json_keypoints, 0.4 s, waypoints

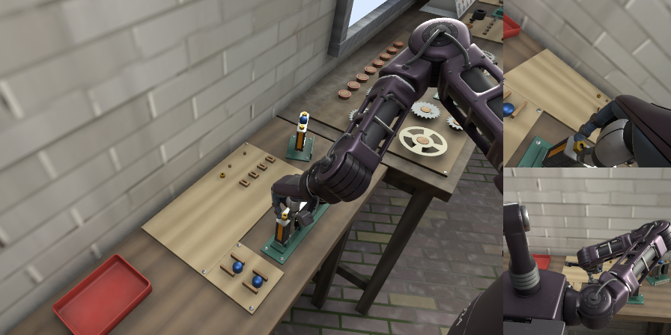R 437 -110 975, 0 0 -100, 99 -15 0, 0, tips 6 30 105, 20 46 106, 6 38 59, -9 35 52, -18 34 47. Base. Camera 223 276 1536, 44 -56 -70, -79 -62 1
{"arm": {"points": [437.0, -109.5, 1094.8, 426.8, -108.1, 974.8, 446.5, -111.1, 974.8], "thumb": [5.8, 30.2, 105.1], "index": [19.9, 46.0, 106.4], "middle": [5.6, 37.8, 58.6], "ring": [-8.7, 34.8, 52.3], "little": [-17.6, 34.0, 47.1]}, "base": [0.0, 0.0, 0.000]}

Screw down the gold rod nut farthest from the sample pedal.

{"arm": {"points": [436.9, -109.7, 1094.6, 426.6, -108.3, 974.7, 446.4, -111.4, 974.6], "thumb": [14.7, 37.7, 102.2], "index": [15.9, 37.7, 102.5], "middle": [5.6, 37.8, 57.8], "ring": [-8.7, 34.7, 52.2], "little": [-17.3, 34.1, 47.3]}, "base": [0.0, -0.1, 0.000]}
